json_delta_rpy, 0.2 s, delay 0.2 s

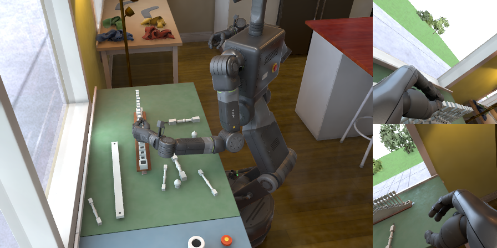R 370 -294 1078, -22 84 -50, 97 25 0, 24, tips 15 27 124, 24 66 125, 6 66 125, -10 40 66, -22 39 59. L 291 454 998, 67 -74 -5, -74 -67 0, 0, tips 14 -41 124, 23 -48 125, 6 -50 125, -10 -40 64, -21 -39 58. Base. Camera -608 1332 1893, 48 -65 -59, -81 -59 0

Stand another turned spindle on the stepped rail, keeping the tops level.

{"right": {"position": {"x": 0.1, "y": 0.3, "z": 0.0}}, "left": {"position": {"x": 0.2, "y": 0.1, "z": -1.0}}}
